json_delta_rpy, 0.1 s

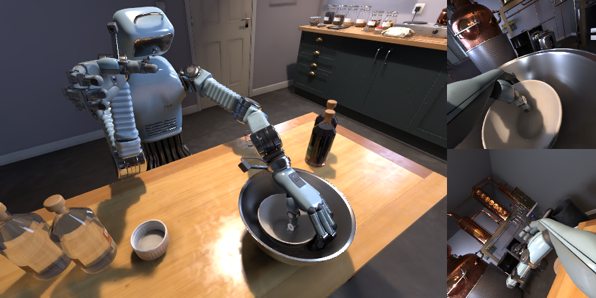R 638 -110 420, 73 68 5, 68 -73 9, 108, tips 16 23 126, 25 155 127, 7 155 127, -11 156 122, -28 156 103. L 866 148 44, 10 -23 -97, -98 -21 -5, 41, tips 20 -71 126, 25 -129 126, 5 -128 129, -11 -126 122, -29 -120 107. Camera 1028 -133 526, -71 36 -61, 48 87 -4

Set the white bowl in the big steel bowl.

{"left": {"position": {"x": 1.5, "y": 0.3, "z": 8.2}, "grip": 0.41, "index": {"index_x": 0.8, "index_y": -1.6, "index_z": 0.9}, "middle": {"middle_x": 1.0, "middle_y": -0.7, "middle_z": -1.4}, "little": {"little_x": 1.1, "little_y": -0.8, "little_z": -0.9}}}
